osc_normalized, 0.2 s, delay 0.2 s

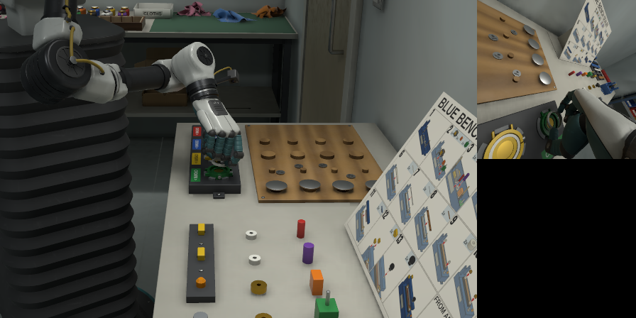R 194 -455 39, -15 -1 -99, 16 -99 -1, 19, tips 17 23 106, 17 70 108, 6 44 68, -10 41 61, -21 40 55. Base. Camera -411 -1452 551, 50 77 -39, 84 -54 2

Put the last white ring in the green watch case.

[0.000, 0.000, 0.000, 0.000, 0.000, 0.000, 0.67, 0.000, 0.000, 0.000, 0.000, 0.000, 0.000, 0.000, 0.000, 0.000, 0.000, 0.000, 0.000, 0.000, 0.000, 0.000, 0.000, 0.000, 0.000]
